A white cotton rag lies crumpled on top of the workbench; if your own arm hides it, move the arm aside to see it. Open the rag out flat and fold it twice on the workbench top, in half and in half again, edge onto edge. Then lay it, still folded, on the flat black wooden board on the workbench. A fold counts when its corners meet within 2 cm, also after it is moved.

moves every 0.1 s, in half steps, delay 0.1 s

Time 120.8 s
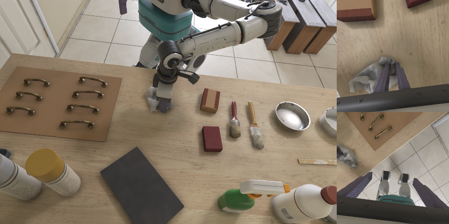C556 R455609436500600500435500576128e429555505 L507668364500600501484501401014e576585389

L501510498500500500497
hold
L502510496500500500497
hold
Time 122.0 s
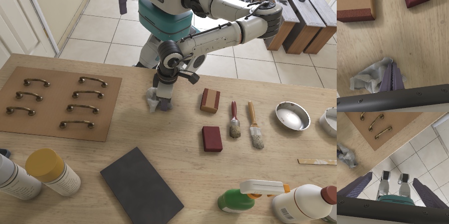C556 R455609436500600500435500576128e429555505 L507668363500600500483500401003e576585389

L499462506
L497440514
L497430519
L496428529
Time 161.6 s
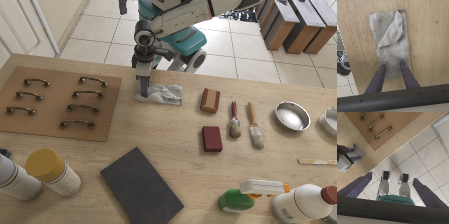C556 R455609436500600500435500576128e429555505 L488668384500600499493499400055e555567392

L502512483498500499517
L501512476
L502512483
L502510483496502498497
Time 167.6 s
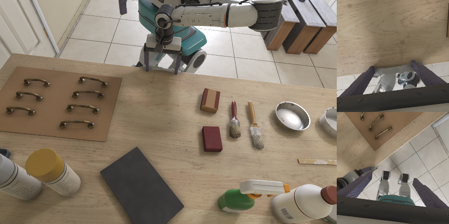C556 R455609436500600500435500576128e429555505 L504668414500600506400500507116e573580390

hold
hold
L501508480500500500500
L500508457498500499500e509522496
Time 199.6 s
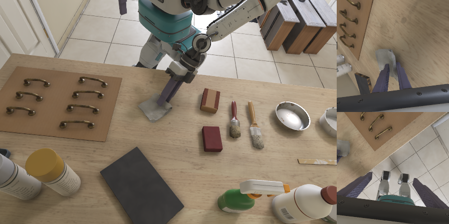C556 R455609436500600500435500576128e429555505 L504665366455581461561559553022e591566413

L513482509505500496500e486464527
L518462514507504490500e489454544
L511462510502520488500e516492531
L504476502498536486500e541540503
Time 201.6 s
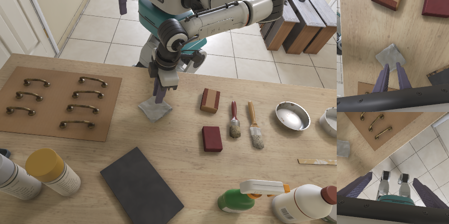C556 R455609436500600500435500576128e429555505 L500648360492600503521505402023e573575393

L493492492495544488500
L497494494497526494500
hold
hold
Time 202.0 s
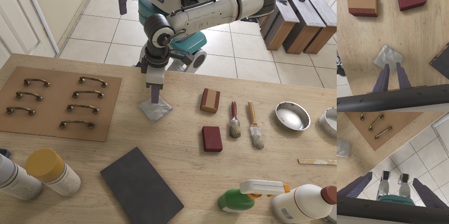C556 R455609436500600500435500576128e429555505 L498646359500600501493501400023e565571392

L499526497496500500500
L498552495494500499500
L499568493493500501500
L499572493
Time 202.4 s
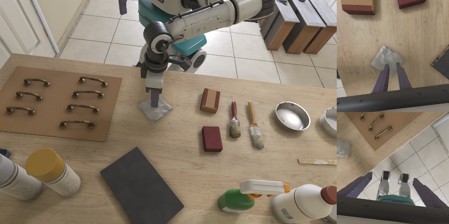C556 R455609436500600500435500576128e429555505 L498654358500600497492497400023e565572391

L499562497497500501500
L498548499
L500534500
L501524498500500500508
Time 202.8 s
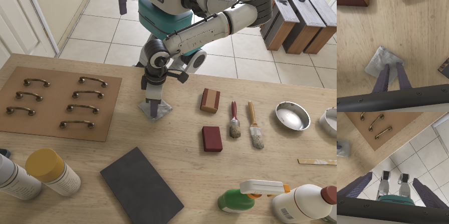C556 R455609436500600500435500576128e429555505 L498667357500600495493495400023e564576389

L500514496
L500512491500500500516
L501510489
L501512494500500500509
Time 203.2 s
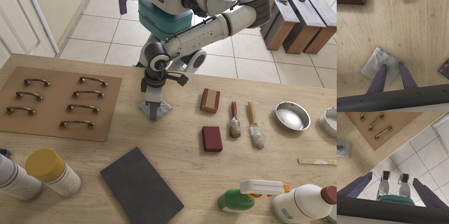C556 R455609436500600500435500576128e429555505 L498667356499600495492495400038e563577388

L501512489
L503512490
hold
hold
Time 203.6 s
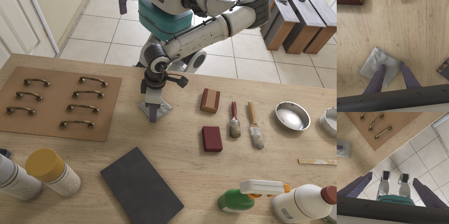C556 R455609436500600500435500576128e429555505 L497667355499600496492496400048e563577388

L503512495504498497500
L503514495510500498500
hold
hold
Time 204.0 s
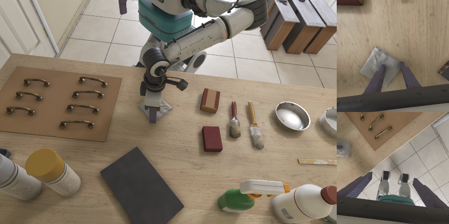C556 R455609436500600500435500576128e429555505 L497668354500600501492501400047e561578387

hold
hold
L503492499
L503470499500502500495
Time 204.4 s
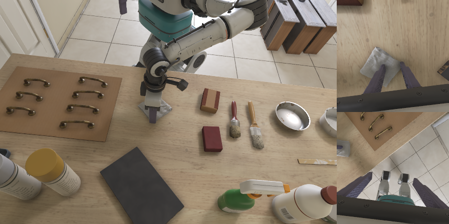C556 R455609436500600500435500576128e429555505 L498668354500600500492500400047e561578387

L503454508500520500500
L504448518498540499490
L506456523498554499500
L507462526500562500495
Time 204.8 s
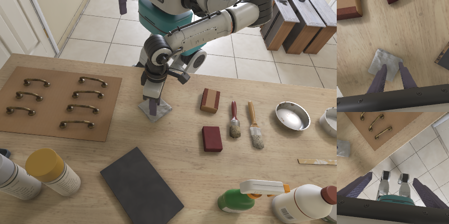C556 R455609436500600500435500576128e429555505 L498658357500600500472500404037e564576389

L507464526501564498500
L505466525501560498500
L503472520500546500500
L504482513500532500500
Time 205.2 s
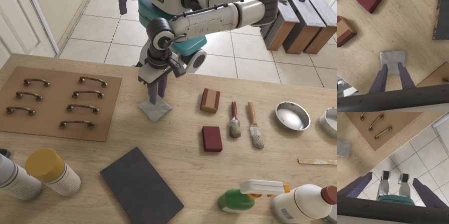C556 R455609436500600500435500576128e429555505 L500650362500600500432500427033e569576390

L503492506500518500500
L499498502502506501497
hold
hold
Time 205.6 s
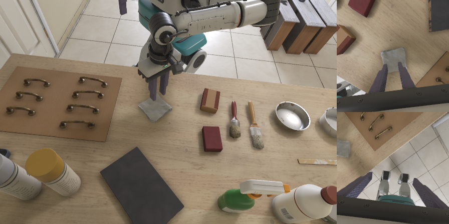C556 R455609436500600500435500576128e429555505 L500649364499600500424500435033e571577391

hold
hold
hold
hold
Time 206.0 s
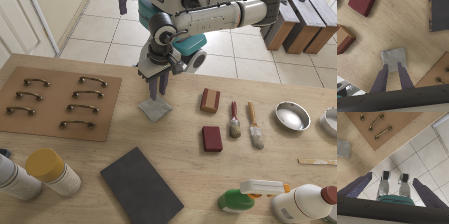C556 R455609436500600500435500576128e429555505 L500649364500600500424500435030e570577391

L498516483500500500490
L494534463500500500471
L493548449
L491554444
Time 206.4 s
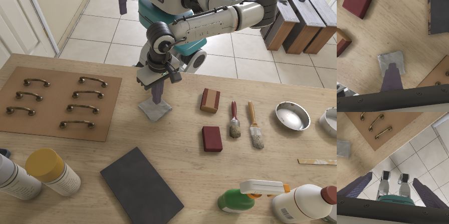C556 R455609436500600500435500576128e429555505 L499654358500600501424500435000e568577389

L494552456498500499500
L496544473
L499534484
L499528488
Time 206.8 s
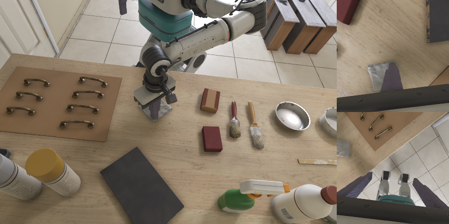C556 R455609436500600500435500576128e429555505 L498664350500600500424501435000e562580386

L499524493
L499520497
hold
hold
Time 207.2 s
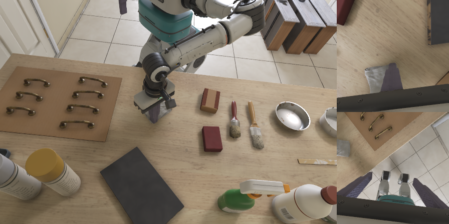C556 R455609436500600500435500576128e429555505 L498667349500600500424500435000e561581385

L500514500
hold
hold
hold
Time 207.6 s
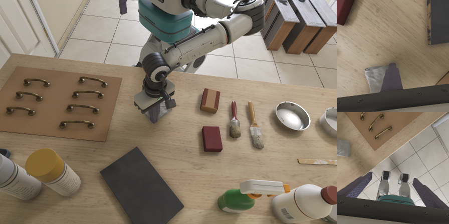C556 R455609436500600500435500576128e429555505 L498668349500600500424500435000e561581385

hold
hold
hold
hold
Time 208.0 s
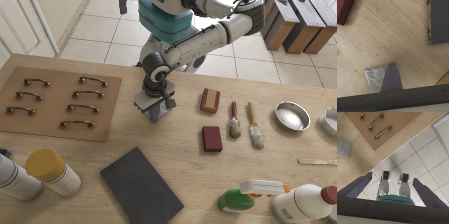C556 R455609436500600500435500576128e429555505 L498668349500600500424500435000e561581385

hold
hold
hold
hold
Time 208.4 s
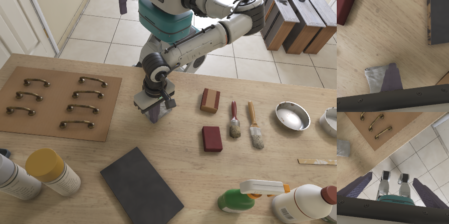C556 R455609436500600500435500576128e429555505 L498668349500600500424500435000e561581385

hold
L500494500
L501474503502500501510
L503452520
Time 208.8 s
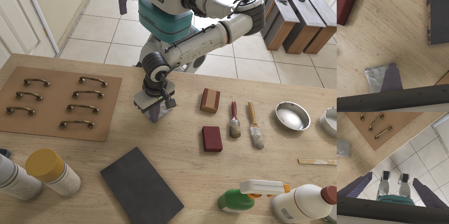C556 R455609436500600500435500576128e429555505 L498666349500600500424500435000e561581385

L507436539500500500524
L507438551
L507448556500500500517
L507462547
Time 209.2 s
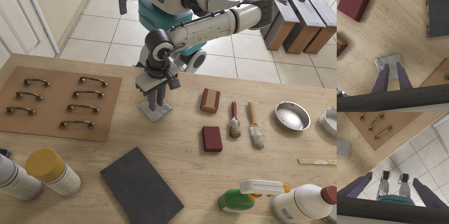C556 R455609436500600500435500576128e429555505 L499654358500600500424500435030e566578388

L506474532
L502486517
hold
hold
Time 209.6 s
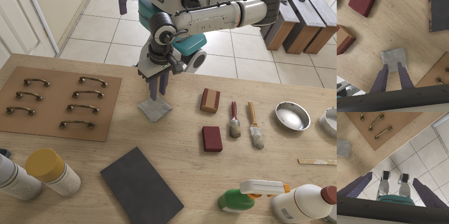C556 R455609436500600500435500576128e429555505 L500648364500600500424500435030e570577391

hold
L511520510496498503500
L522542523492498507500
L526558527493500510500
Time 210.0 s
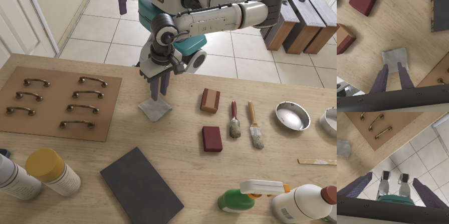C556 R455609436500600500435500576128e429555505 L502651365498600498425498434030e572578391

L523564525493502510500
L512558515
L503548506499500502500
L500536500
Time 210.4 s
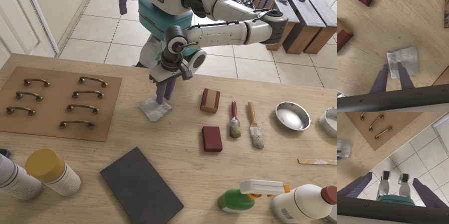C556 R455609436500600500435500576128e429555505 L506664370493600494424490435030e583592391

L500526500500500500493
L497514496
L496510495
L494510495
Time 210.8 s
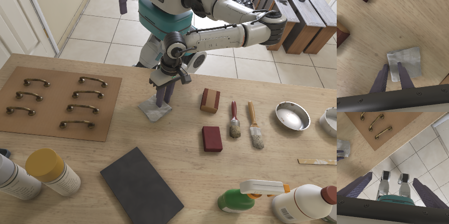C556 R455609436500600500435500576128e429555505 L506668370493600494424491435027e583593391

L492508494500500500493
L489508490
L492508494500500500494
L497508496
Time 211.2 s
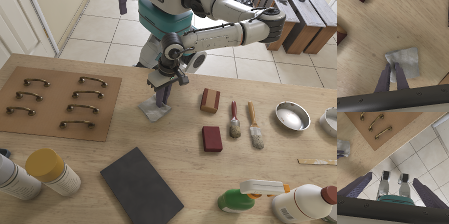C556 R455609436500600500435500576128e429555505 L504668368493600494424491435010e581590390

L500510500500498500497
hold
L500510500502500501497
hold
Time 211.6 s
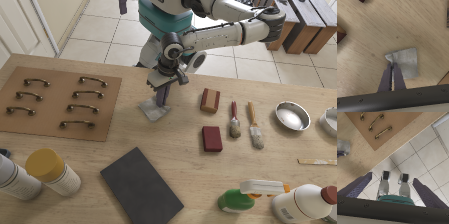C556 R455609436500600500435500576128e429555505 L504668368493600493425490435006e581590390

hold
L499496497
L497482496
L496468495500500500504
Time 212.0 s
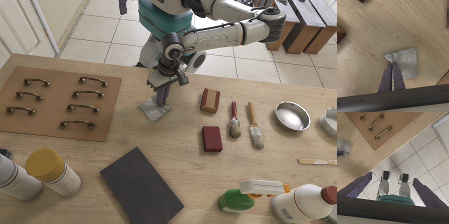C556 R455609436500600500435500576128e429555505 L503667368492600494425490435006e581590390

L494460495497500501500
L489456490495500504500
L486454488495500506500
L486458488495500506500
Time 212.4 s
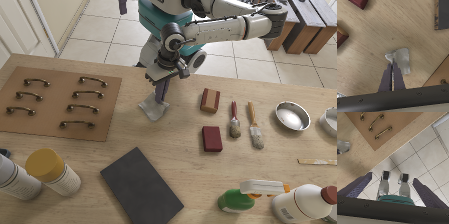C556 R455609436500600500435500576128e429555505 L502658366490599492425487435006e581587391

L489464490495500506500
L494480495
hold
hold
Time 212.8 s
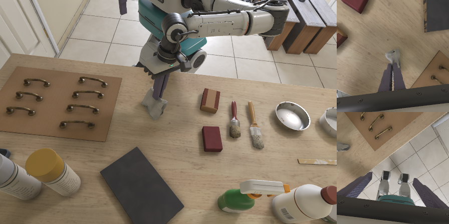C556 R455609436500600500435500576128e429555505 L500652364487598489425483436006e581586392

hold
L495482484498500504500
L490464468495500504500
L485454456495500506500
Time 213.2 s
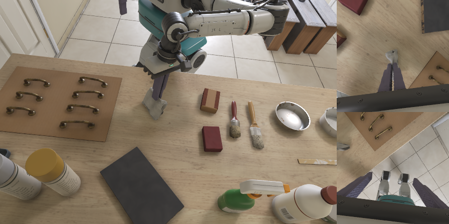C556 R455609436500600500435500576128e429555505 L499649362485598488426481436006e581585392

L483456446492500507500
L479466433490500511500
L475480422488500514500
L474490416485500515500
